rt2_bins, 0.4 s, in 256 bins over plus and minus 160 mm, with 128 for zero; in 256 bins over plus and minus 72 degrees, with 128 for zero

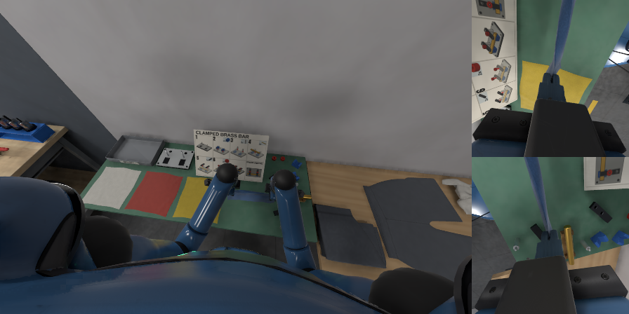R 415 -116 1022, 18 0 -98, 98 1 18, 2. L 411 82 1022, 17 0 -98, -98 -2 -17, 2. Base. Head 9 54. Camera 102 11 1731, 57 9 -81, 15 -99 0

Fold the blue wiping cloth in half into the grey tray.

0 128 128 128 128 128 128 255 128 128 128 128 128 128 255 128 142 128 128 128
